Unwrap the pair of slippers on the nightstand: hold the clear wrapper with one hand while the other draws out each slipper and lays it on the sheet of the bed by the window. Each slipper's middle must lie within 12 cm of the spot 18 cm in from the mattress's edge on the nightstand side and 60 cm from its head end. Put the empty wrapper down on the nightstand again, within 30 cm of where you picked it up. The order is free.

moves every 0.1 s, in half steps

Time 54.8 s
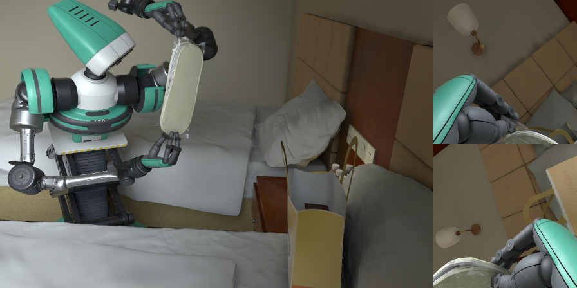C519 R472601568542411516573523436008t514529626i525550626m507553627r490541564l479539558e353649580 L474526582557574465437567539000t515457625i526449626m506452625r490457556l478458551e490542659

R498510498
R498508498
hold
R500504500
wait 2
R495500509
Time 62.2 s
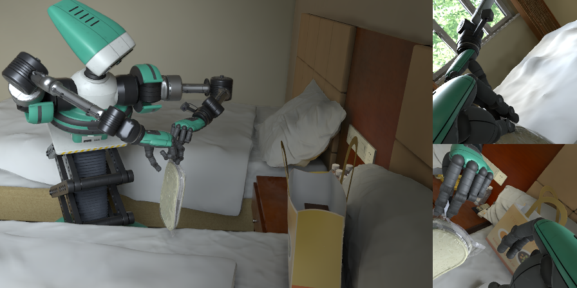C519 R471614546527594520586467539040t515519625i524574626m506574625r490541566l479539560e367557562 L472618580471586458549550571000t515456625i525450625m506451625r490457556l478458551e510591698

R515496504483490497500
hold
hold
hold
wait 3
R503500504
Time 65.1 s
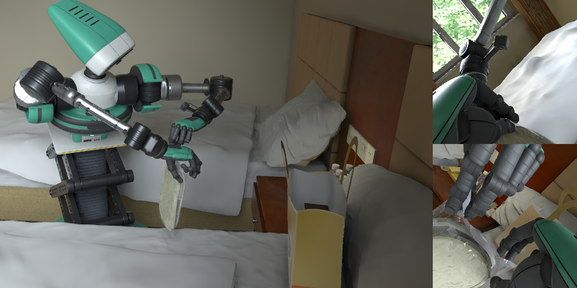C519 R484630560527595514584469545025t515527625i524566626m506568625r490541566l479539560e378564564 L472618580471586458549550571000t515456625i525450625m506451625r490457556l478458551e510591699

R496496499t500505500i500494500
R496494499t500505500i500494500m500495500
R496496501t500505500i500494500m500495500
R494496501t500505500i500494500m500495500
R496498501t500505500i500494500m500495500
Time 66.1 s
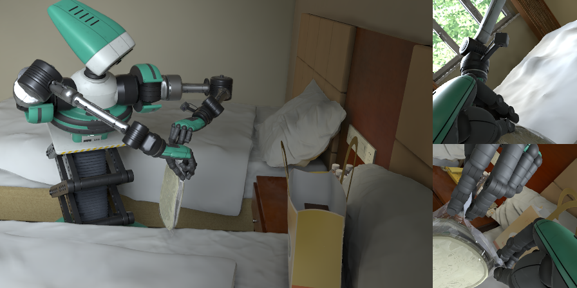C519 R483629560527595514584469545000t514540625i525550626m506553625r490541566l479539560e377563564 L472618580471586458549550571000t515456625i525450625m506451625r490457556l478458551e510591699

Rt500507500m500495500
Rm500495500
Rt502509497i497495498m500496498
Rt504524491i495488495m499489494r500500498l500501498
Rt506537483i493482492m498484491r500500497l501500497
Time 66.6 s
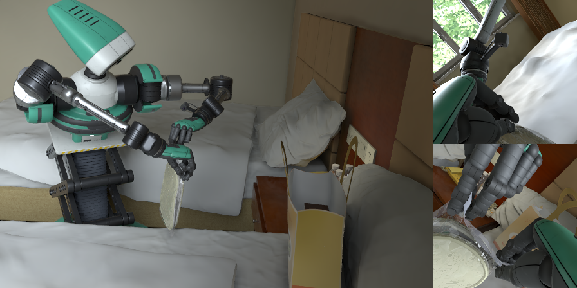C519 R483629560527595514584469545000t513542625i525550626m505548625r490541565l479539558e377563564 L472618580471586458549550571000t515456625i525450625m506451625r490457556l478458551e510591699

Rt506540480i493480491m499483490l501500497
Rr499500497l501500497
Rr499500497
Rr500500497l500500498
Ri493480490r500501497l500500498
R500494500l500500498
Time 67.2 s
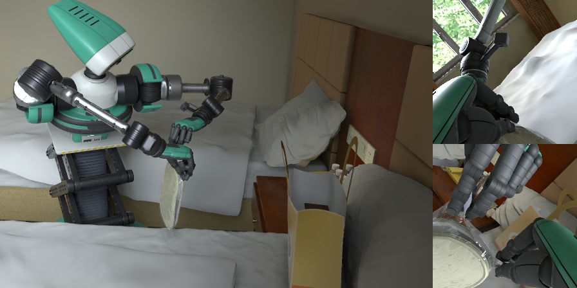C519 R483629560527595514584469545000t513543625i525550626m506547625r490541560l479539554e377563564 L472618580471586458549550571000t515456625i525450625m506451625r490457556l478458551e510591699

R500482500r500501497l500501498
R500470500t506539480
R500462500r500501498l500501499
R500460500l500501499
R500462500r499501499
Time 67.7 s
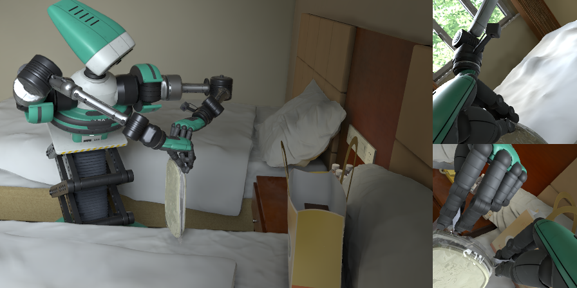C519 R483622560527595514584469545000t514544625i525551626m506547625r490542557l478541552e376559566 L472618580471586458549550571000t515456625i525450625m506451625r490457556l478458551e510591699

R500468500l500501499
R498482500r500501499
hold
R500498500
hold
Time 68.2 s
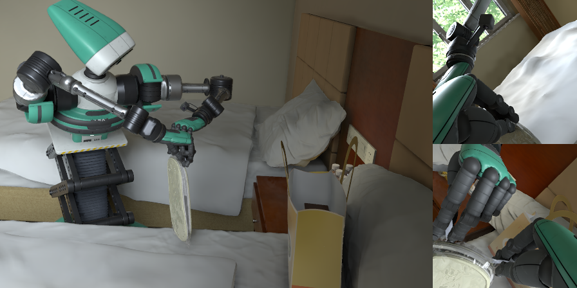C519 R483618559527595514584469545000t514544625i525551626m506547625r490543556l478542551e376557567 L472618580471586458549550571000t515456625i525450625m506451625r490457556l478458551e510591699

hold
hold
hold
hold
hold
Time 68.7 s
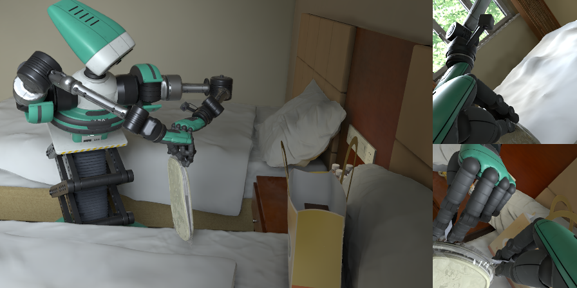C519 R483618560527595514584469545000t514544625i525551626m506547625r490543556l478542551e376557567 L472618580471586458549550571000t515456625i525450625m506451625r490457556l478458551e510591699

hold
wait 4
Li493517492
Lt504472486i495511495m499510493r500500501l500500501
Lt502497497i499492501m500491500r500503503l500501503
Lt500522500i500478501m501476501r500503506l501502507
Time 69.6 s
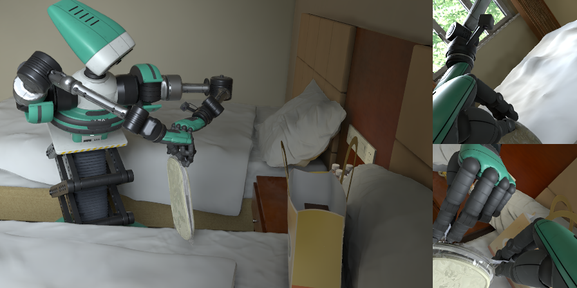C519 R483618560527595514584469545000t514544625i525551626m506547625r490543556l478542551e376557567 L472618580471586458549550571000t517456624i525444627m507446624r490459558l478459553e510591699

Lt500526501i499475500m500477501r500501505l500502505
Lt498529500i499480498m499478499r500500504
Lt499514499m498490499r500500502l500500502
Li500497499m499496500r500500502
Lt500501500r500500502l501500502
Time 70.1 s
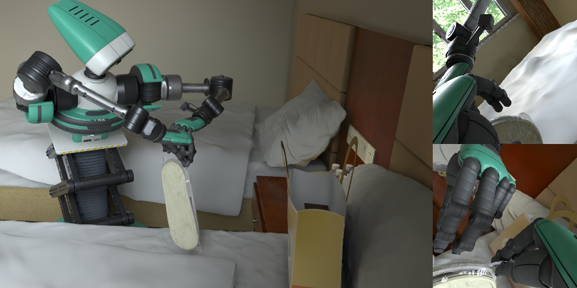C519 R483618560527595514584469545000t514544625i525551626m506547625r490543556l478542551e376557567 L472618580471586458549550571049t515485624i524422625m506421625r490460563l478460558e510591699

Lr500500502
Lr500500502
hold
hold
hold
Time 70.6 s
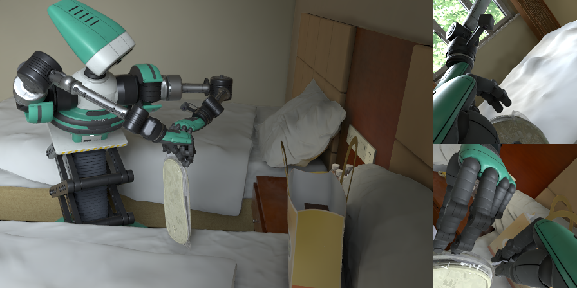C519 R483618560527595514584469545000t514544625i525551626m506547625r490543556l478542551e376557567 L472618580471586458549550571049t515485624i524422625m506421625r490460566l479461559e510591698

Le500510498
Le500518498
hold
Le499518496
hold
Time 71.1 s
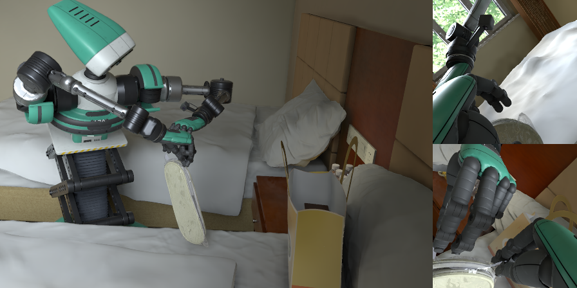C519 R483618560527595514584469545000t514544625i525551626m506547625r490543556l478542551e376557567 L472618580471586459550550571049t515485624i524422625m506421625r490460566l479461559e510594698

L500502502e498522498
Le498524498
Le497526496
Le497526496
Le495530497
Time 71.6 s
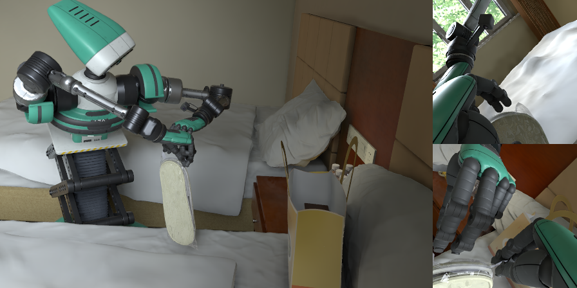C519 R483618559527595515584469545000t514544625i525551626m506547625r490543556l478542551e376557567 L472618580471586459550550571049t515485624i524422625m506421625r490460566l479461559e509600698

Le495534495
Le495536493
Le495538491
Le492544489
L508494515500496500500e492520511
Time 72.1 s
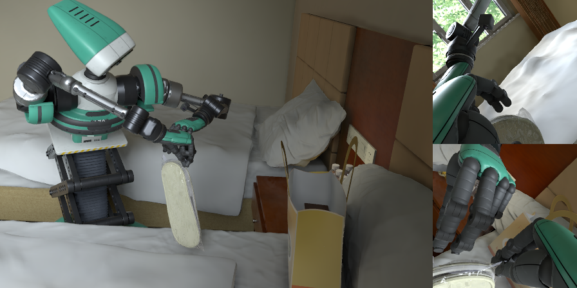C519 R483618559527595514584469545000t514544625i525551626m506547625r490543556l478542551e376557566 L472618580471586458549551571049t515485624i524422625m506421625r490460566l479461559e508610696

L521486533498494502500
L525486543497492507500
L518494536499492508500
L510502527499492508500e486492539
R496500501500502500500 L514512526502488512500e476546528
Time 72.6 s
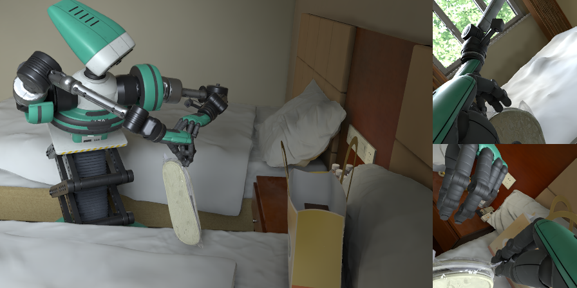C519 R483618560527595514584469545000t514544625i525551626m506547625r490543556l478542551e376557567 L477616589470584455541554573049t515485624i524422625m507421625r490460566l479461559e505602708

R490498504500506500500 L518528525505482519500
R483494507500510500500 L514540522506480523500
R475492508500512498500 L507548517506478525500
R471494509500514498500 L502552512506476527500
R469494511500516498500 L495552509508478527500
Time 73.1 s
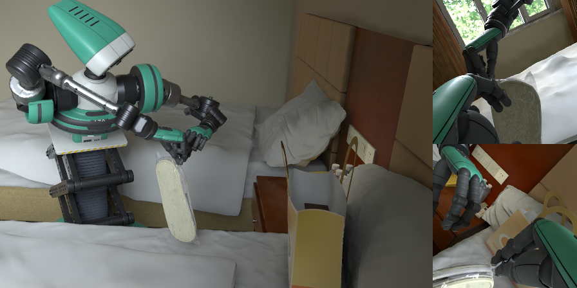C519 R478617561530595512588468536000t514544625i525551626m506547625r490543556l478542551e369552566 L479628593460578452513557581049t515485624i524422625m506421625r490460566l479461559e496618717

R470494513500516498500 L491554507508478527500e472516527
R470492513502516498500e466466513 L491554505506476527500e474510526
R469492511502516500500e470466517 L489554506506476527500
R469494511500516500500e467474511 L489554506506476525500
R471494509500516498500e463478508 L486552504506476525500
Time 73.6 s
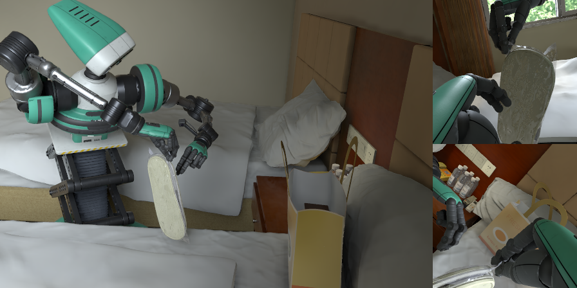C519 R470615564533594507591466523000t514544625i525551626m506547625r490543556l478542551e359544568 L476642594452570447482551584049t515485624i524422625m506421625r490460566l479461559e489621723

R471494511500516498500e463480508 L484552502506476525500
R469494511500516500500 L484552502508476525500e513468506
R471492511500518500500 L482552503508476525500e549422488
R473492510500516498500 L480546503506478523500e573390462
R475494510502512498500 L478538503503480522500e569402447
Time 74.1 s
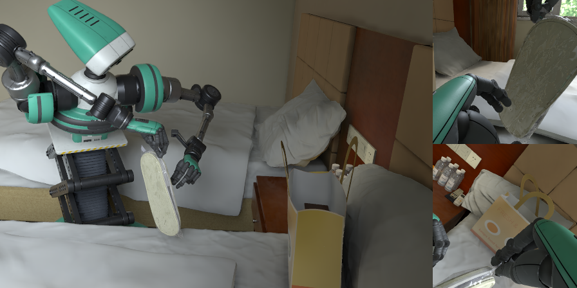C519 R463614566535594502593465509000t514544625i525551626m506547625r490543556l478542551e350540570 L471654595449562440454539580049t515485624i524422625m506421625r490460566l479461559e496608722

R479496507502512500500 L484534500503480518500e545446450
R479496507500512500500 L486538502504480515500e514502475
R475494510500514498500 L484542502505476519500e485552504
R472492513500516498500 L476544504506474523500e470574515
R472494513500516498500e466498503 L468548503508474523500e466578513
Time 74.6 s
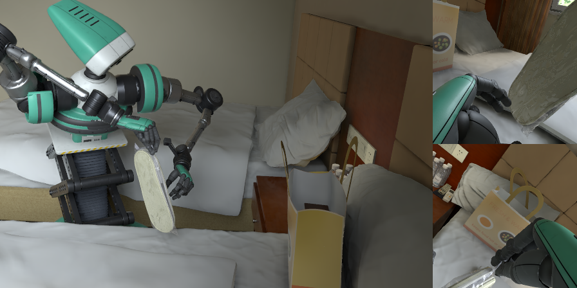C519 R456613569537593498593463497000t514544625i525551626m506547625r490543556l478542551e343538572 L466665595451555432432525569049t515485624i524422625m507421625r490460566l479461559e498610718

R475494510500514500500e467502499 L468550503507472521500e463574508
R477494508500512500500e471504498 L468546501507472521500e457572507
R483496505500508500500e480502499 L466546503507472521500e452570505
Re492502499 L466544503505472521500
Re498498500 L468540503505474517500
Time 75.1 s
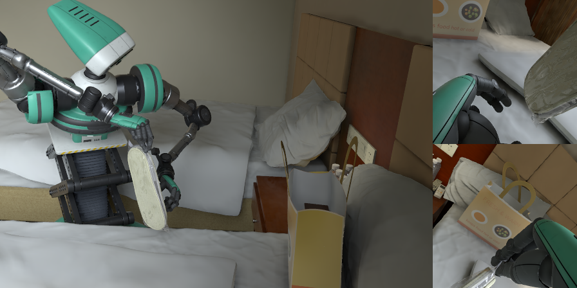C519 R452612570537593496592463490000t514544625i525551626m506547625r490543556l478542551e336539571 L458677595460550424414507550049t515485624i524422625m507421625r490460566l479461559e486629719

Re500498502 L472534502506478515500
Re500498502 L480522501504484512500
L490510500
hold
hold
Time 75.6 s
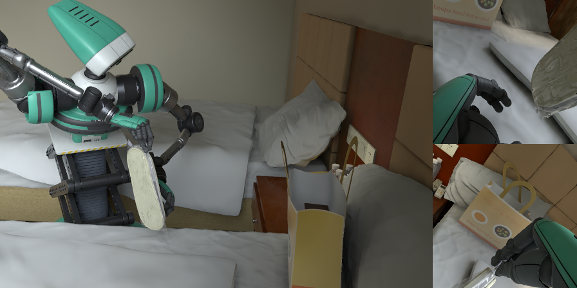C519 R452612570537593496592463490000t514544625i525551626m506547625r490543556l478542551e337539571 L455681595464550421409500542049t515485624i524422625m507421625r490460566l479461559e478637719

hold
hold
hold
hold
hold
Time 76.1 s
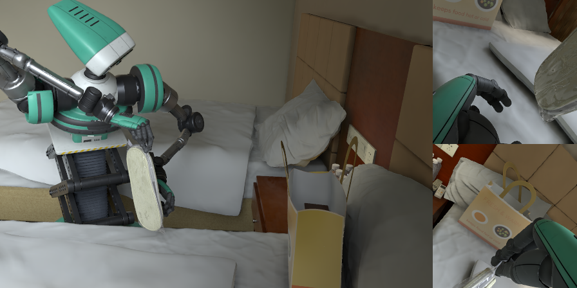C519 R452612570537593496592463490000t514544625i525551626m506547625r490543556l478542551e337539571 L455681595464550421409500542049t515485624i524422625m507421625r490460566l479461559e479637719

hold
hold
hold
R498498502500502498500
hold
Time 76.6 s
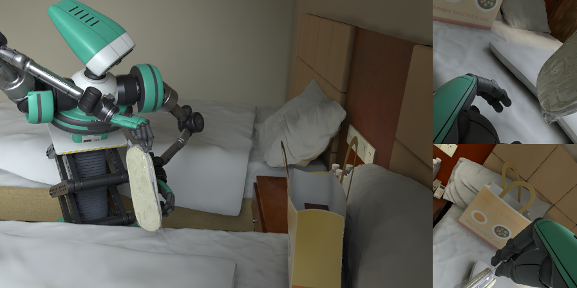C519 R452612570537593495592462489000t514544625i525551626m506547625r490543556l478542551e336540571 L455681595463550421409500542049t515485624i524422625m507421625r490460566l479461559e479637719

R500500500500500500500
hold
hold
hold
R498498500
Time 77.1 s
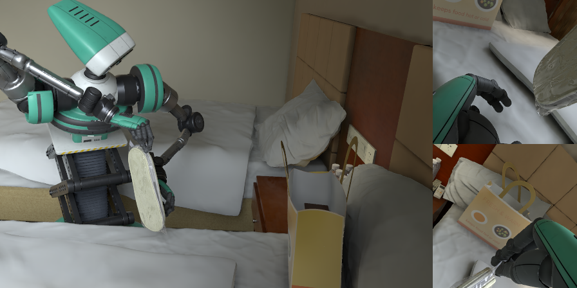C519 R452612570537593495592463489000t514544625i525551626m506547625r490543556l478542551e336540571 L455681595464550421409500542049t515485624i524422625m507421625r490460566l479461559e479637719

hold
hold
hold
hold
hold
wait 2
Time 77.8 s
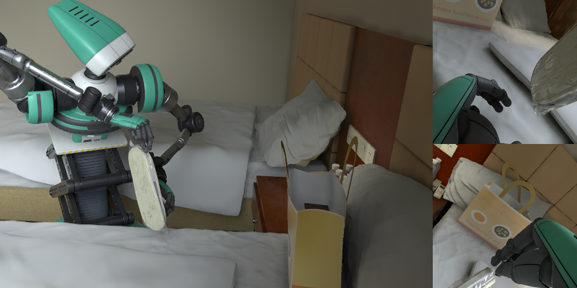C519 R452612570537593495592463489000t514544625i525551626m506547625r490543556l478542551e336540571 L455681595464550421409500542049t515485624i524422625m507421625r490460566l479461559e479637719

R500498502500506500500 L502498498
R500498502500512500500 L501496494
R500500502500518500500 L502496490
R500500502500520500500e499518482 L502496486
R500500502500522500500e498526476 L504494485
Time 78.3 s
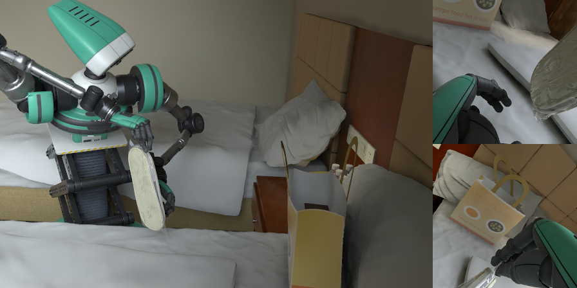C519 R452612570537593492591463481000t514544625i525551626m506547625r490543556l478542551e336541569 L455680593464550421409500542049t515485624i524422625m507421625r490460566l479461559e479638718

R500498500500526500500e503526477 L502494486
R500500502500526500500e509522482 L502496486
R501498504500526500500e514520484 L504494485
R500498502500526500500e520518485 L504494485
R500500502498526500500e524518484 L502492486
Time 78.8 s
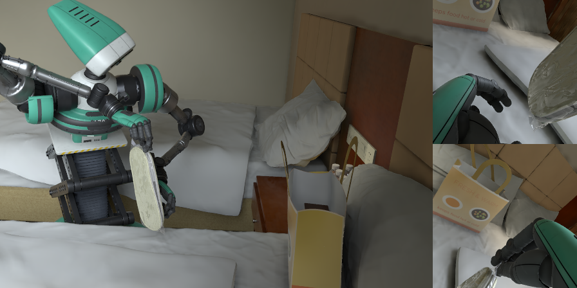C519 R452612570533593483583463458000t515544625i525552626m506546625r490543556l478542551e339547564 L456679589464550421409500542049t515485624i524422625m507421625r490460566l479461559e480640715

R500500502498526500500e528518485 L502494486
R501500504500526500500e530518487 L504496485
R502498502500526500500e533514491 L504494485
R500500502500526500500 L502494486
R500500502500528500500 L502496488
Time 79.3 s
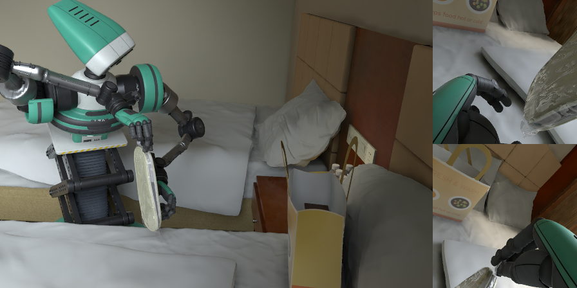C519 R452612570528593476571463440000t515544625i526552626m506546625r490543556l478542551e347551561 L457678585463550421409500542049t515485624i524422625m507421625r490460566l479461559e480641712

R502498502500526500500 L503496491
R502498502500524500500 L501496496
R500498502498522500500
R500500502498518500500
R500498502500516500500 L500500500
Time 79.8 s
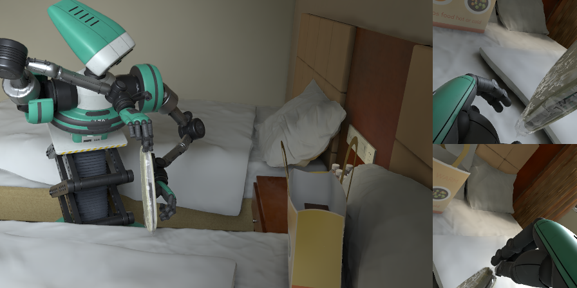C519 R452612570523593470557462427000t515544625i526552626m506546625r490543556l478542551e356548564 L457677584463550421409500542049t515485624i524422625m507421625r490460566l479461559e480642711

hold
hold
hold
hold
hold
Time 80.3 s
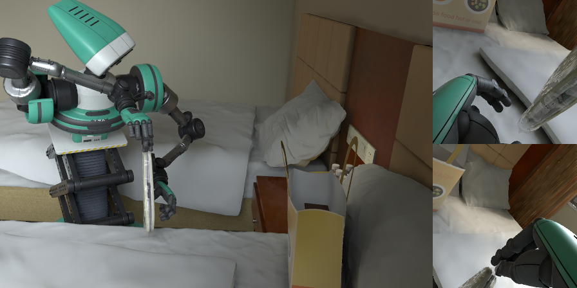C519 R452612570522593470554463424000t515544625i526552626m506546625r490543556l478542551e357548565 L457677584463550421409500542049t515485624i524422625m507421625r490460566l479461559e480642711

hold
hold
hold
hold
hold
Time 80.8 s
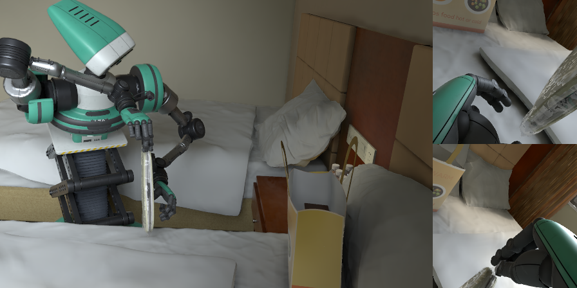C519 R452612570522593470554463424000t515544625i526552626m506546625r490543556l478542551e357548565 L457677584463550421409500542049t515485624i524422625m507421625r490460566l479461559e480642711

hold
hold
hold
hold
hold
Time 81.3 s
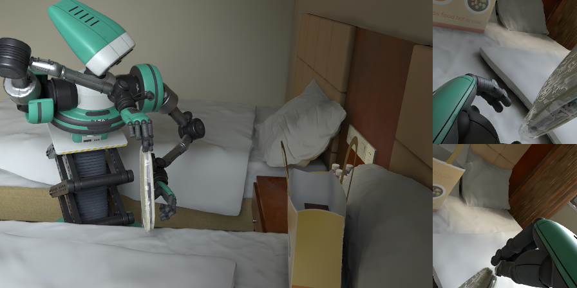C519 R452612570522593470554463424000t515544625i526552626m506546625r490543556l478542551e357548565 L457677584463550421409500542049t515485624i524422625m507421625r490460566l479461559e480642711

hold
hold
hold
L491502497500488500500t500495500i500505500m500505500
L481506493500476500500
L474508488500470500500t500495500m500505500
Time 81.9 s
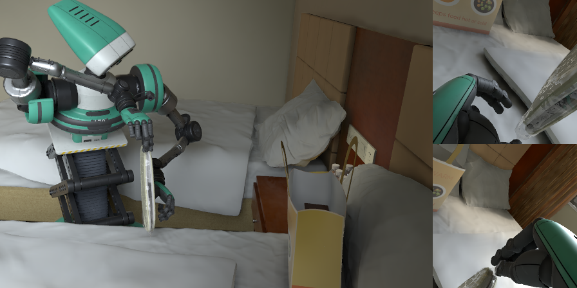C519 R452612570522593470554463424000t515544625i526552626m506546625r490543556l478542551e357548565 L456678583470550419406500535042t515482624i524425625m506425625r490460566l479461559e475646710

L473508484500468500500i499501500m500502500
L479510483500476500500t501488498i499506499m500506498r500500498l500500499
L483512480500486500500t500499500i499500500m500501500r499500500l500501500
L491512481500494500500t501492499i500504500m500504499r500500499l500500499
L495510483t500505501i501498501m500498501r500500501l500500501
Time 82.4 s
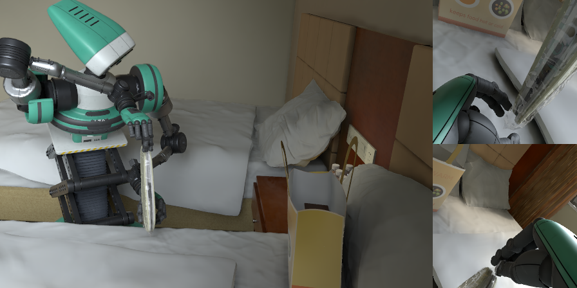C519 R452612570522593470554463424000t515544625i526552626m506546625r490543556l478542551e357548565 L451681578485550415401500517031t515475624i523429625m506430625r490460565l479461559e461656703

L498504490
Lm500497501
hold
hold
Lt500494500i500505500m500505500
L502500502
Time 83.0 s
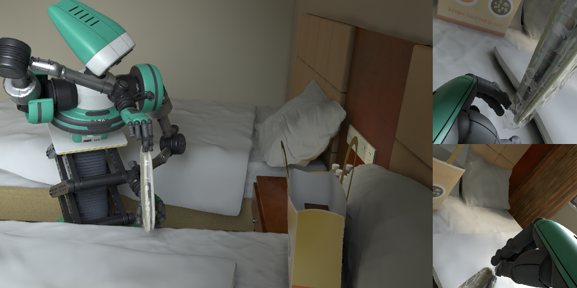C519 R452612570522593470554463424000t515544625i526552626m506546625r490543556l478542551e357548565 L451682577485550415401500517034t515478624i524429626m506429625r490460566l478461560e461656702

L502502502i500506500m500505500
Lt500496500i500506500m500505500
Lt500496500i500506500m500505500
L502500502t500496500i500506500m500506500
Lt500496500i500506500m500506500
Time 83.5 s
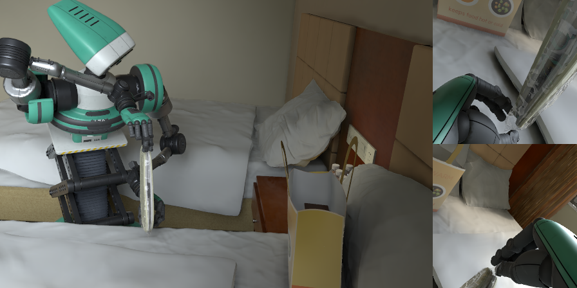C519 R452612570522593470554463424000t515544625i526552626m506546625r490543556l478542551e357548565 L452682577485550415402500517017t516470624i524438626m506438626r490460566l478461560e461656703

Lt499496500i499506500m500506500
Lt499495500i499507500m500506500
Lt500495500i500507500m500506500
Lt500495500i500507500m500506500
Lt500495500i500507499m500506500
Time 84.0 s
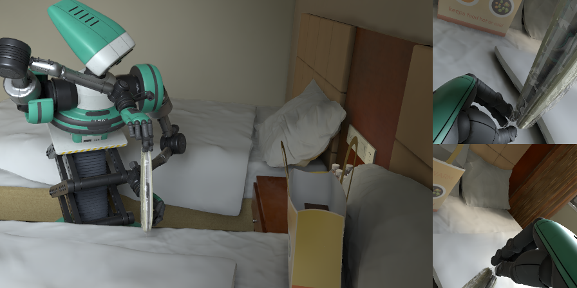C519 R452612570522593470554463424000t515544625i526552626m506546625r490543556l478542551e357548565 L452682577485550415402500517001t515464625i524447626m507447626r490460566l478461560e461656703

Lt500495500i500506498m500506500
Lt500494500
Lt500493499i499503499m500503499
Lt501492499
R500500500 Lt501490497i498503499m499505497
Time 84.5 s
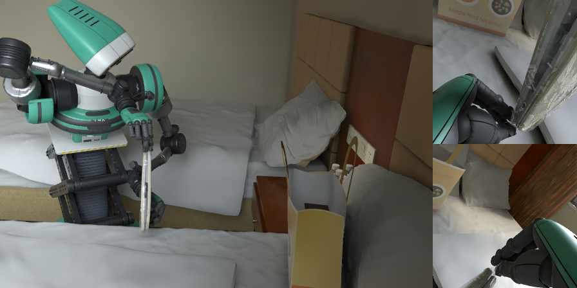C519 R452612570522593470554463424000t515544625i526552626m506546625r490543556l478542551e357548565 L452682577485550415402500517000t514460626i525450626m507451626r490460566l478461560e461656703

Lt503477491i496510496m498511494r500500498l501500498
Lt505466483i494516493m497517490r500500497
Lt505463479i494518491m497518488r500500497l501500497
L501496504t505464480r500500497
L502492510r500500497l501500497
L502488514i494519491r500500497
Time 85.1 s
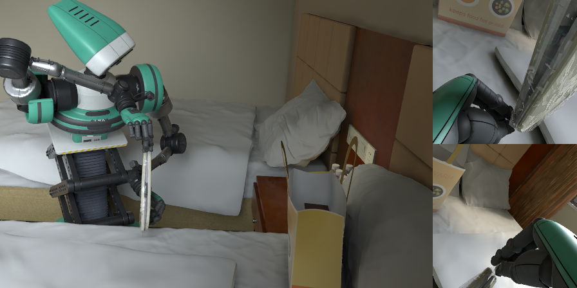C519 R452612570522593470554463424000t515544625i526552626m506546625r490543556l478542551e357548565 L452681578485550415402500517000t514456624i524450626m506453625r490460562l479461556e461656703

L500486514i494519491r500500497l500500498
L500484512r500499497l500500498
L502482512l500500498
L502480510r500499498l500499498
L502480510
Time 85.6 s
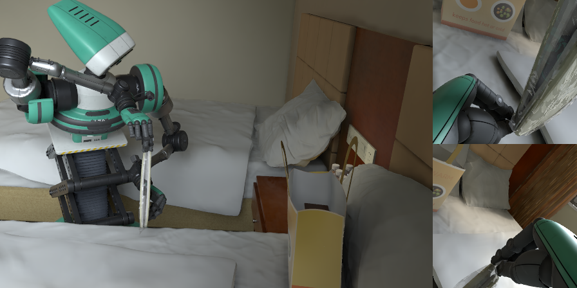C519 R452612570522593470554463424000t515544625i526552626m506546625r490543556l478542551e357548565 L452677581485550415402500517000t514457624i524450626m506453625r490459558l479460552e463654706

L502480510r499499499
L501480508r499499499l500499499
L501480508
L501482508r500499499l500499499
Lr500498499
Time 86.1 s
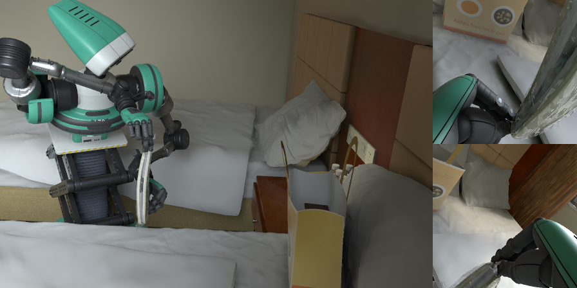C519 R452612570522593470554463424000t515544625i526552626m506546625r490543556l478542551e357548565 L453673584485550415402500517000t514457624i524450626m506453625r490458556l478459551e464653708

hold
L500498500
hold
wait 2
R513502494498498500500 L498502500502500500500
R524504488498494498500 L496508503
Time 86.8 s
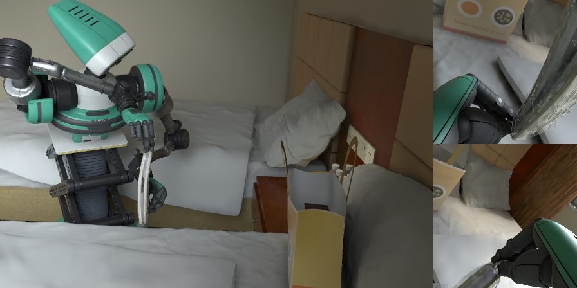C519 R454612569522593469554462425000t515544625i526552626m506546625r490543556l478542551e358548565 L452673584485550415402500517000t514456624i524450626m506453625r490457556l478458551e464653708

R534506485498488498500 L494516503504502499500
R536510484500484498500 L493522505506504497500
R542518483500478498500 L491528505510506496500
R546526481498474498500 L491534507510508496500
R550536480497470496500 L489538508512508498500
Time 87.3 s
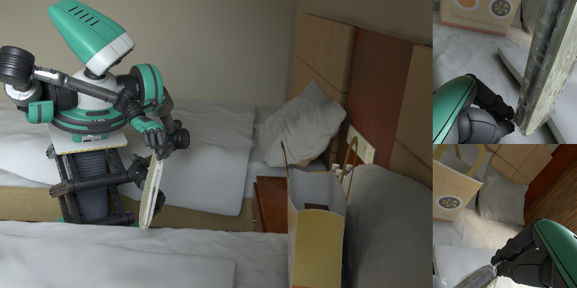C519 R465617565528592473567461437000t515544625i526552626m506546625r490543556l478542551e360553562 L450680585482556419402501522000t514456624i524450626m506453625r490457556l478458551e465652708

R552546482497466496500 L489540508512508498500
R552558486499464496500 L489538508512508496500
R555566487499464496500 L489536508512508496500
R555570487497464494500 L489532506514508498500
R557570487497464494500 L491528505512508498500
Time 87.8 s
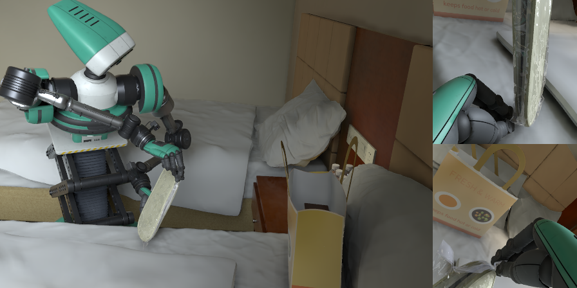C519 R479634561537591482582458461000t515544625i526552626m506546625r490543556l478542551e365566557 L447690587478565427404500529000t515456624i525449626m506453625r490457556l478458551e466652708

R559568487499464494500 L495520505510508496500
R559564487499466494500e529580491 L496512503510508496500
R557560487499470494500e525590494 L498506500508506497500
R555560489499472494500e529592502 L498502500506504499500
R551562490499476494500e532588509
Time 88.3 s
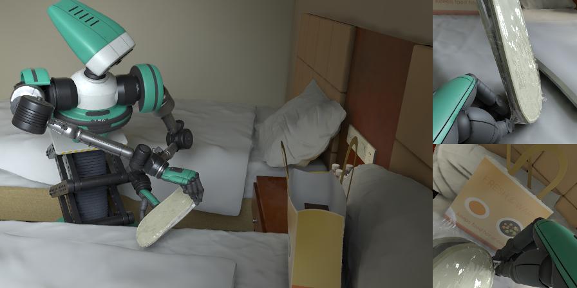C519 R494651559544590493588456486000t514544625i526551626m506546625r490543556l478542551e373586556 L447692588476570433406500534000t515456624i525449626m506453625r490457556l478458551e468652707

R548562495499482494500e535584517
R544564497501488496500e534582523
R540564498501494496500
R535566501499498496500
R531564503499500494500
